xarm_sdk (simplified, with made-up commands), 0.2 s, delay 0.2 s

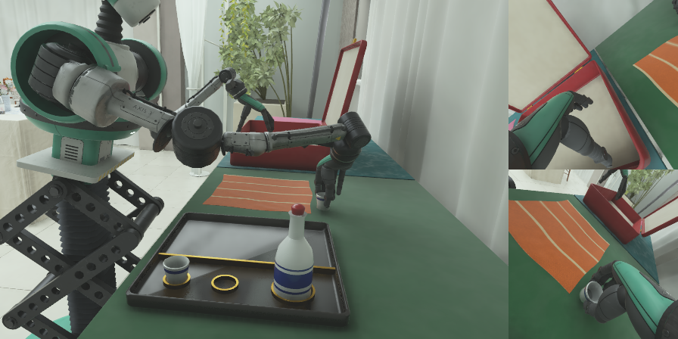R 628 -83 36, 0 0 -100, -11 99 0, 30, tips 15 26 124, 21 71 125, 4 70 125, -13 64 122, -28 67 110. L 441 373 126, 0 0 -100, -100 0 0, 96, tips 15 12 123, 21 -106 124, 4 -106 125, -13 -107 122, -28 -104 102. Base. Camera 450 -944 351, 0 96 -27, 100 1 4
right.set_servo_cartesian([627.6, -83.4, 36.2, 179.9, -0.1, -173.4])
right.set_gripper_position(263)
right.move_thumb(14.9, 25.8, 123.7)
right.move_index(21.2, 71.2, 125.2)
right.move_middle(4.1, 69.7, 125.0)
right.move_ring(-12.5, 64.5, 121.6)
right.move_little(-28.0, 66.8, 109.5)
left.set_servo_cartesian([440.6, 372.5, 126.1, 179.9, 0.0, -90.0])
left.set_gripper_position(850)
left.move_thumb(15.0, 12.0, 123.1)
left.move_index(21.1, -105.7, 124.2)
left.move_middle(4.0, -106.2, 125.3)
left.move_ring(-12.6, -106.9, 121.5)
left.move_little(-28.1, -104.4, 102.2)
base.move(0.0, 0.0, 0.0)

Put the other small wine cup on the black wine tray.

right.set_servo_cartesian([590.6, -137.5, 75.5, 179.9, -0.2, -178.7])
right.set_gripper_position(133)
right.move_thumb(17.6, 49.9, 115.6)
right.move_index(20.3, 52.7, 120.2)
right.move_middle(4.6, 61.4, 122.6)
right.move_ring(-12.5, 64.4, 121.7)
right.move_little(-27.9, 66.6, 109.5)
left.set_servo_cartesian([440.4, 372.4, 126.4, 180.0, 0.0, -90.0])
